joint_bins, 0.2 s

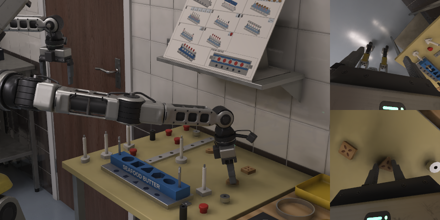R joints 66 72 -73 24 -92 70 19, 335 -771 24, 8 -19 -98, -93 -37 0, 36. L joints 118 5 -96 82 -62 90 -104, 401 -48 248, 0 0 -100, 0 -100 0, 110. Torso joints 435. Base. Camera -1106 -1205 757, 86 40 -32, 43 -90 0

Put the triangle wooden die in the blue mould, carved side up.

133 144 127 164 123 141 163 1 128 128 128 128 128 128 128 255 128 128 128 128
